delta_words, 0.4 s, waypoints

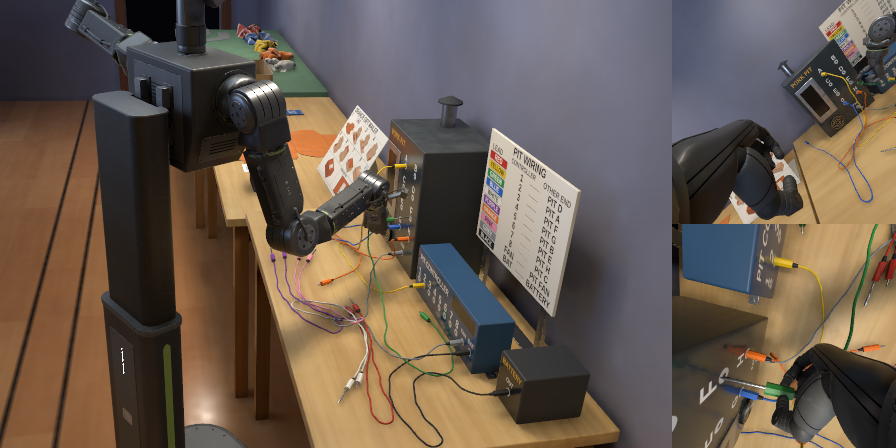R 184 830 1837, 28 32 90, -7 95 -31, 1, tips 12 29 90, 16 46 92, 6 38 52, -9 36 47, -18 35 43. L -248 641 2064, 33 94 7, -92 34 -21, 13, tips 14 -22 90, 14 -58 92, 5 -37 62, -8 -34 55, -18 -33 50. Base. Camera 994, 2 42 91, 100 -5 0

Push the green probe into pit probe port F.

R left 7 down 1 near 1 close 1t503508496i501491495m500500500r500500500l500500501 L right 0 open 1t500500500i500500500m500500500r500500500l500500500 B500500500
